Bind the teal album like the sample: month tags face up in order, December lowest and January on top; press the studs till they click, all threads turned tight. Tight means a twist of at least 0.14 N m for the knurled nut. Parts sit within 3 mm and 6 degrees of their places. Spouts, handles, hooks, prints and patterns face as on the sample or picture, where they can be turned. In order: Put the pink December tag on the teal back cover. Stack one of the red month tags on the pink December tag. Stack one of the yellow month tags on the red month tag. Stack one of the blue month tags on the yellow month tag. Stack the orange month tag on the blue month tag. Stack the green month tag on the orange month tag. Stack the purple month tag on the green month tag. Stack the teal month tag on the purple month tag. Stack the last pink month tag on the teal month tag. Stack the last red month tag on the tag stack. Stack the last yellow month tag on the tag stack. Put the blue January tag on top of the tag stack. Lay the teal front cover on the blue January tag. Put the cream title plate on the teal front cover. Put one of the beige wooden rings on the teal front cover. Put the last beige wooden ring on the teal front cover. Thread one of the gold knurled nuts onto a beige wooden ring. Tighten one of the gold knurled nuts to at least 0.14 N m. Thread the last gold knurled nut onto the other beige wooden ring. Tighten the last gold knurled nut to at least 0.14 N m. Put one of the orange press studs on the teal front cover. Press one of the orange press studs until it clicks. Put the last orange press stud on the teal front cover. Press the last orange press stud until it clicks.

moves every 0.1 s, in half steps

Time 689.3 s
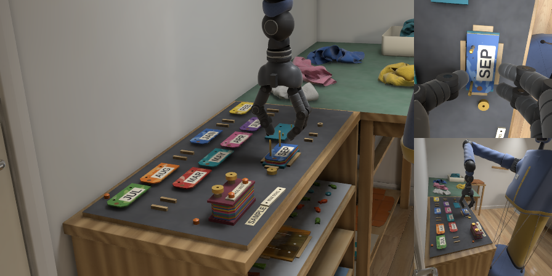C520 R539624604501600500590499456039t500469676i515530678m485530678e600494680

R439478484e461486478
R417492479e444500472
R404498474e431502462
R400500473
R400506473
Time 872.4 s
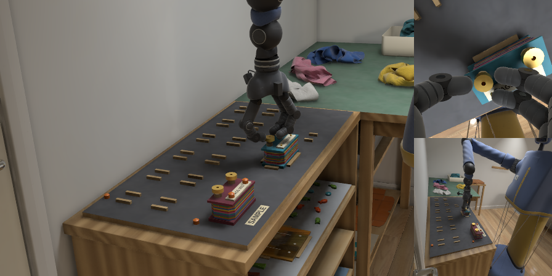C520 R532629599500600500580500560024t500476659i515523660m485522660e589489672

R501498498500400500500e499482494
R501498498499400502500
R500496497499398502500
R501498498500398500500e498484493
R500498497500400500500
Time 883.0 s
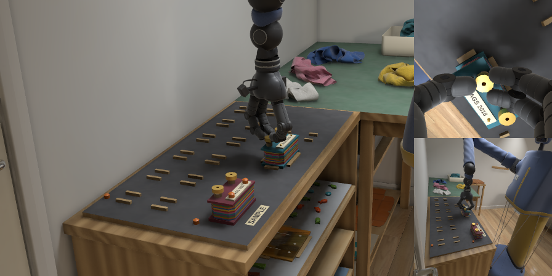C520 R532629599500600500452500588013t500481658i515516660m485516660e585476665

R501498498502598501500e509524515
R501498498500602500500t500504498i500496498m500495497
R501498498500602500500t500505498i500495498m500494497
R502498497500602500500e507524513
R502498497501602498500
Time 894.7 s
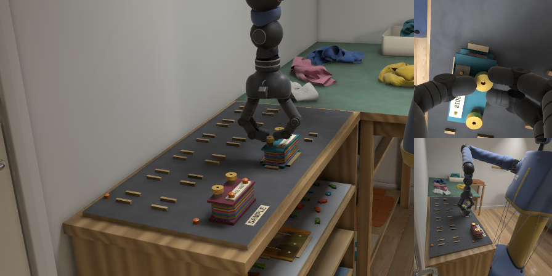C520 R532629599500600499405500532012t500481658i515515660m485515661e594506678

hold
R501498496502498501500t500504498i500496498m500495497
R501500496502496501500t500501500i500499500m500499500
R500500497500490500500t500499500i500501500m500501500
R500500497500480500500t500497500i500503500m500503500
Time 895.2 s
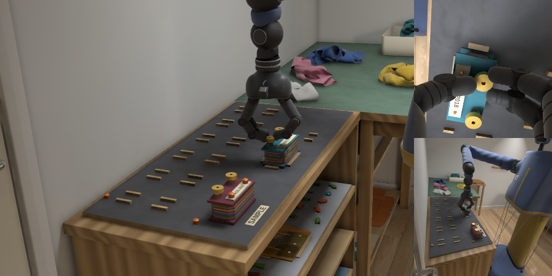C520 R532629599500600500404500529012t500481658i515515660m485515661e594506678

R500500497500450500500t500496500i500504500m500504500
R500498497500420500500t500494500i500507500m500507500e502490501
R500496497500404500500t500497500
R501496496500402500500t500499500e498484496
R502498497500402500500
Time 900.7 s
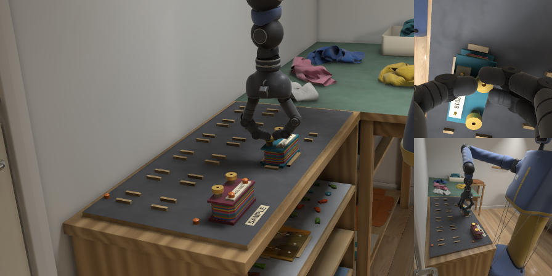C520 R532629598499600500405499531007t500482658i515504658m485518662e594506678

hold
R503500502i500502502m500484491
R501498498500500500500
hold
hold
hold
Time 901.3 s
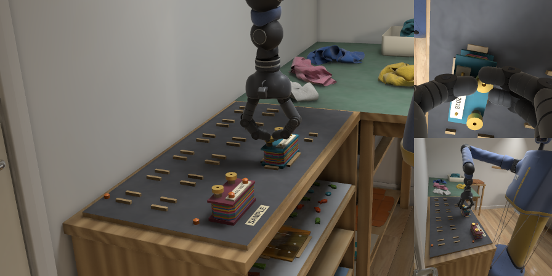C520 R532629598500600500406500533007t500482658i515504658m485518662e593507678

R500498497500500500500
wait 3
Ri500503503
Rt500505497i500501501m500492496
Rt500499500i500501500m500500501
Rt500498500i500502500m500502500
Rt500497500i500504500m500503500
Rt500496500i500505500m500505500
Rt500493500i500515501m500507499
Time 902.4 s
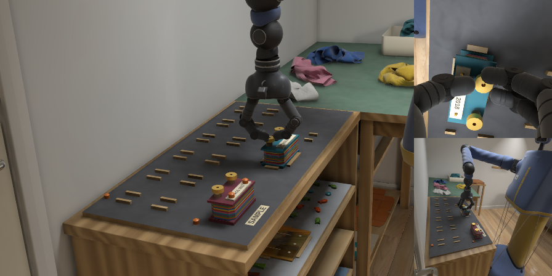C520 R532629598500600500406500533014t500478658i515508658m485521662e593507678

Rt500496500i500515502m500503499
Rt500499500i500514502
Rm500499499
Ri500502500
Rm500499499
Ri500499500
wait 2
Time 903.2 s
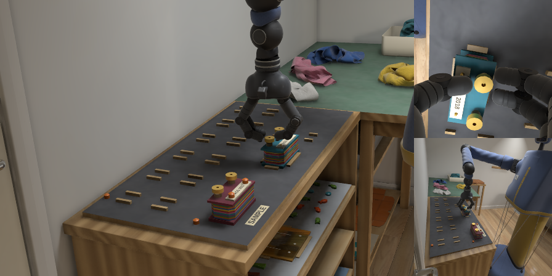C520 R532629598500600500406500533025t500476658i515523660m485523660e593507678

R503498500500498500500
R503500502500496500500
R503500502500490500500
R501500498500480500500
R500498497500450500500
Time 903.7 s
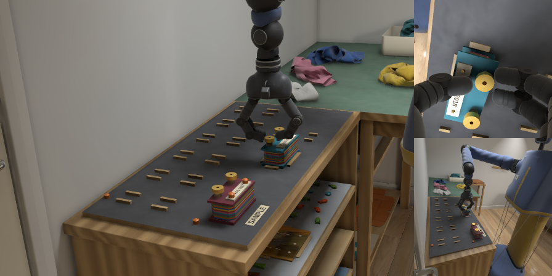C520 R532629599500600500402500522025t500476658i515522660m485523660e594507678

R500498497500420500500e498488496
R500496497500404500500
R501496496500402500500
R502498497500402500500e498486496
R501498498500400500500
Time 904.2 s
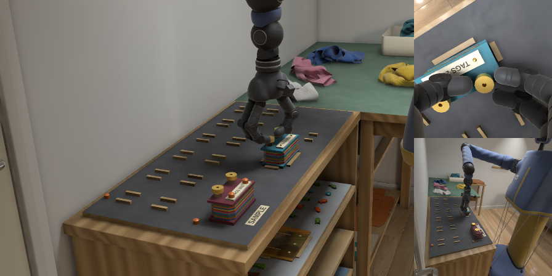C520 R532629599500600500420500440025t500476658i515522660m485523660e593503677

R500496497500398500500
R500498497500398500500e498486496
R500498497500398500500
R500498497500398500500e498482496
R500498497500398500500
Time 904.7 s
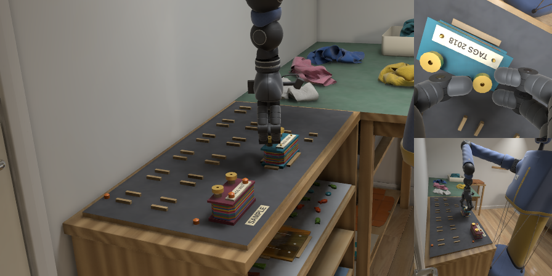C520 R532629599500600500499500400025t500476658i515522660m485523660e592498676

R501498498500398500500
R500498497500398500500e498484496
R500496497500398500500
R500496497500398500500e496480492
R502498497500398500500
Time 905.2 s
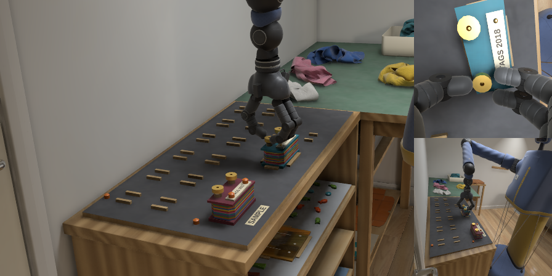C520 R532629599500600500579500439025t500476658i515522660m485523660e590493674

R501498496500398500500
R501498498500398500500e498482493
R500498500500398500500
R500496497500398500500
R501498496500398500500e498484496
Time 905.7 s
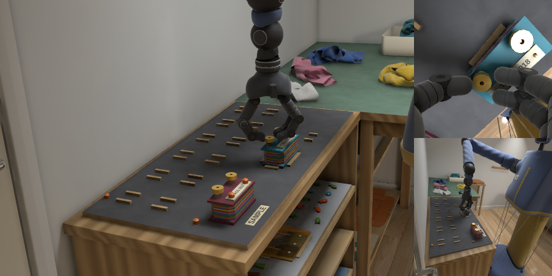C520 R532629599500600500596500526025t500476658i515522660m485523660e589489672

R500496497500398500500
R500496497500398500500e498480493
R501498498498398499500
R500498497498398499500e499484494
R500498497500398500500
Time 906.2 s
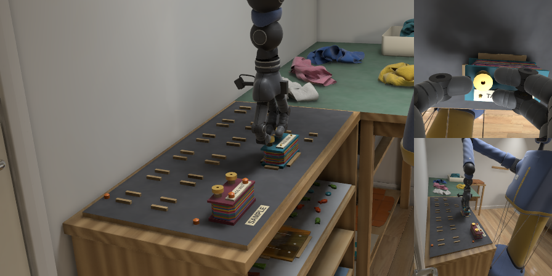C520 R532629599500600500537500593025t500476658i515522660m485523660e587483669

R501498498500398500500e496478489
R501498496500398500500
R500496497500398500500
R500496497499398502500e499484492
R500498497499406502500
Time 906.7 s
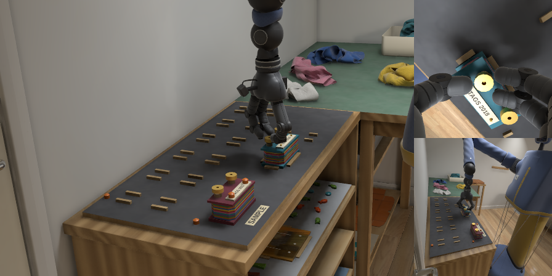C520 R532629599499600500449500586025t500476658i515522660m485523660e586478666

R501498498500440500500
R501498498500476500500
hold
R500498497
Rt500504500i500496500m500496500
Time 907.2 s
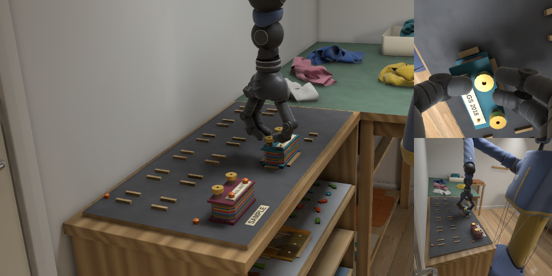C520 R532629599499600500434500575024t500476658i515522660m485523660e586476665

R500496497t500505500i500495500m500495500
R500496497501502498500i500495500m500495500
Rt500503500i500495500m500495500
R498498499500502500500t500498500i500495500m500495500
R498498499500504500500i500495500m500495500
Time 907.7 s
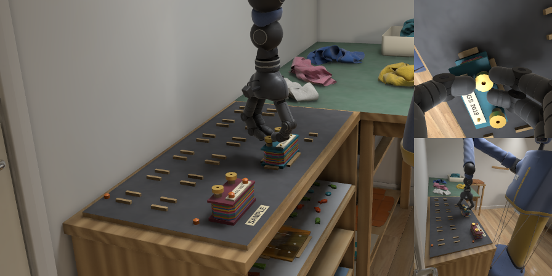C520 R532629599500600500435500576014t500479659i515515660m485515660e585476665

R500498497500506500500i500501500m500495500
R501498496500512500500m500495500
R501498496500522500500t500503499i500498499m500498499
R501498496500552500500t500506498i500494498m500497498
R501498496500582500500t500506498m500497497e505518509
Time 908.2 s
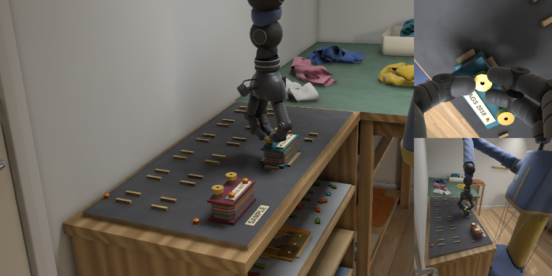C520 R532629599500600500459500591012t500480658i515514660m485514661e586478666

R501498498502598501500t500504498i500496498
R501500498503602500500t500504498m500495496
R502500497500602500500m500493496e507526513
R502500497500602500500t500505498i500497498
R504500498500602500500t500507498m500489495
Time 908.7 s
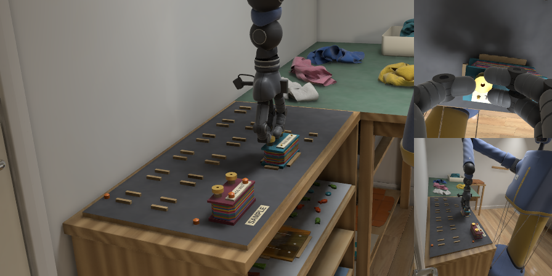C520 R532629599500600500547500588011t500480658i515510658m485517661e587482669

R502500497501602498500t500507497e506526512
R502500497503602500500t500507497i500500501m500488494
R502500497503604500500e504524511
R500498497500470500500t500506498m500488494
hold
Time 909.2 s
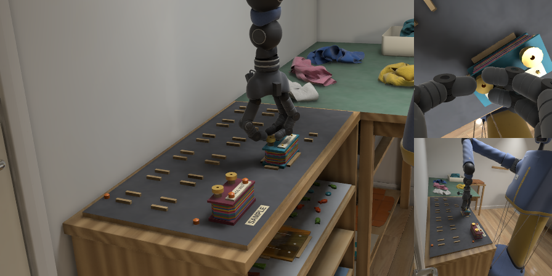C520 R532629599500600500583500555010t500481658i515508658m485517662e588487671

hold
R502498497500482500500
hold
R501498498500502500500t500509495i500498499m500485491
R501498498500504500500t500511494i500496498m500483490
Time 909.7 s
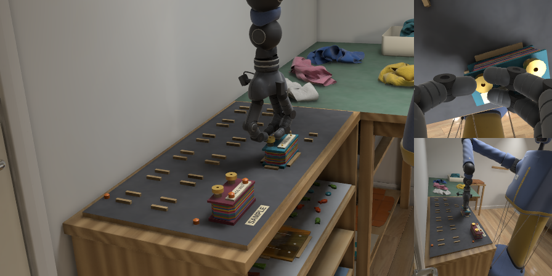C520 R532629599500600500573500568010t500481658i515510659m485517662e588486670

R501498498500510500500
R502498497500518500500t500510495i500497499m500484490e501500498
R501498496500522500500t500511494m500483489
R501498496501520498500
R501498496500514500500
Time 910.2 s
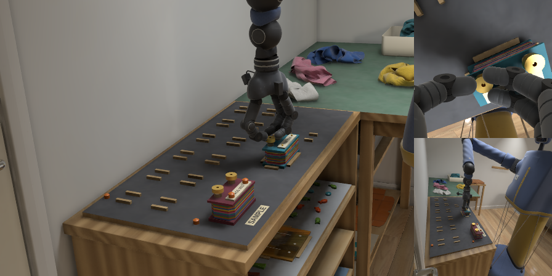C520 R532629599501600500582500557010t500481658i515509659m485517662e589486670

R501498496500508500500m500482489
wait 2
Rt500507497i500499500m500489494
Rt500501499i500499500m500498499
Rt500499500i500501500m500501500
Rt500497500i500503500m500503500
Rt500496500i500505500m500504500
Rt500494500i500511501m500506500
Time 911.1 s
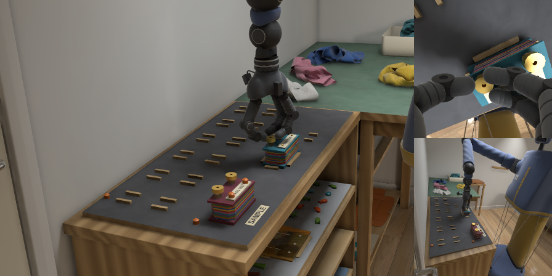C520 R532629599500600499583500555014t500478658i515510658m485520662e589486671

Rt500497500i500515501m500504499
Rt500499500i500514501
Ri500506501m500500499
Ri500500501
R500494497t500501500m500499499
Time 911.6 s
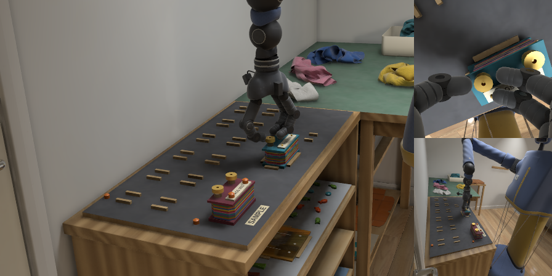C520 R532629599500600499583500555026t500475658i515524660m485523661e589486671

R498482496
R493472487
R483472467
R468480443502494501500
R453490421502478501500
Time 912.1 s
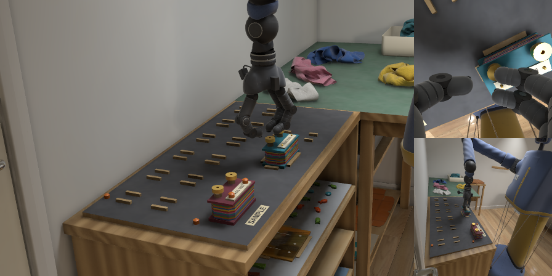C520 R528624593500600500583500556024t500476658i515523660m485523660e584483667

R445498405500460500500e411496432
R441498396500448500500
R442498398500440500500
R441498399500436500500
R441498399499434502500e425494414
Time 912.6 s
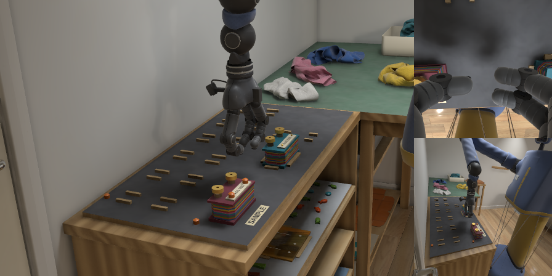C520 R515624571501600500554499584024t500476658i515523660m485523660e560482646

R442498398499432502500e430490411
R442498398499432502500e436492413
R442498398499434502500e438496407
R443498400499436502500
R444498402499438502500
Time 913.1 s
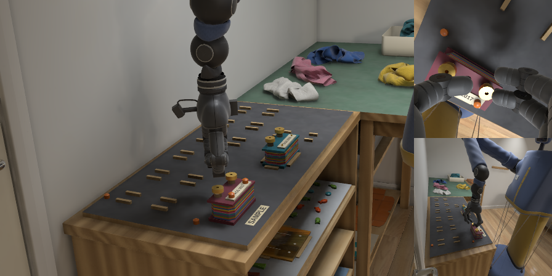C520 R499624545500600501496499600024t500476658i515523660m485523660e543479620

R450500411499446502500
R461508430500458500500
R473524454500470500500
R487550477499480502500
R499562494499486502500
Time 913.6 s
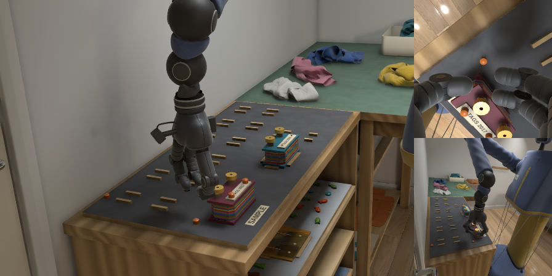C520 R488630527501600501456500590024t500476658i515523660m485523660e533482603

R503554500
R503532500
hold
hold
hold
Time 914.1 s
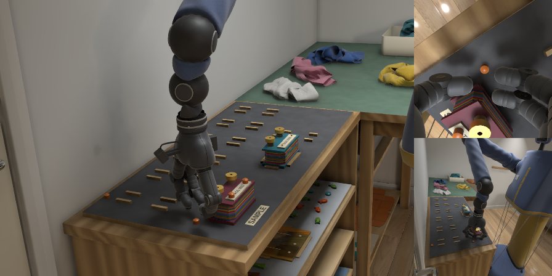C520 R489638527500600500453500588024t500476658i515523660m485523660e531488603

hold
hold
hold
R502500501
hold
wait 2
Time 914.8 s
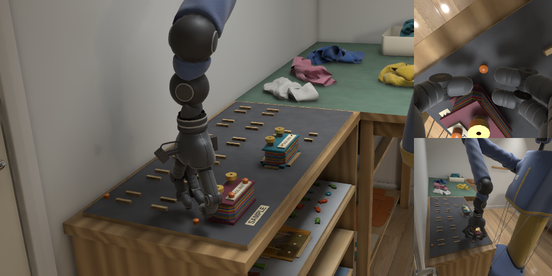C520 R489638527500600500453500588024t500476658i515523660m485523660e532488603

R501508498t500504501i500495500m500495500
R500520500
R500528500t500504500i500495500
R500526500t500500499i500499499m500499499e494538508
R501516498t500504497i500496498m500496498
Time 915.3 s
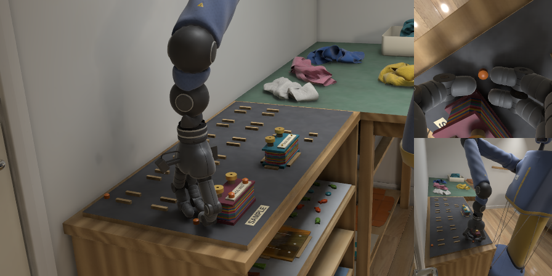C520 R488644527501600500453500588015t500480658i515518660m485518660e530492603

Rt500500499i500499499m500499499
Rt500503499i500496499m500497499
Rt500500502i500501501m500501501
Rt500501500i500499500m500499500
Rt500504501i500496501m500496501
Ri500496501m500496501
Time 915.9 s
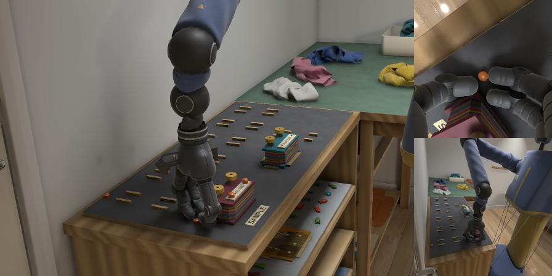C520 R488644527500600500453500588009t500483658i515515659m485515659e530494604

Rt500504501i500496501m500496501
Rt500499500i500500501m500495500
Ri500501500m500495500
Rt500501499i500498499m500500499
Rt500503499i500497498m500500499
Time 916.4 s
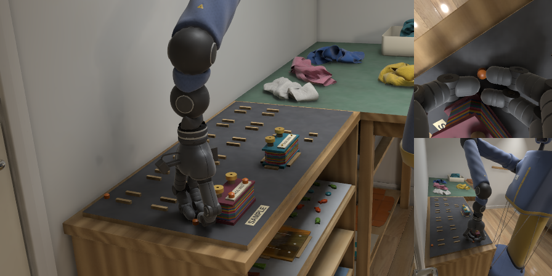C520 R488644527500600500453500588004t500485658i515513660m485509660e530494604

Rt500503500i500496499m500498500
Rt500500501i500500501m500500501
Rt500501500i500499500m500499500
Rt500503499i500498499m500498499
hold
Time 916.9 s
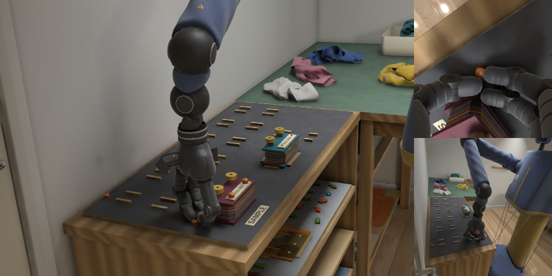C520 R488644527500600500453500588000t500488658i515509660m485508660e530494604

hold
Rt500499500i500501500m500502500
Rt500495501i500506501m500507501
Rt500492501i500508501m500510501
Ri500507501
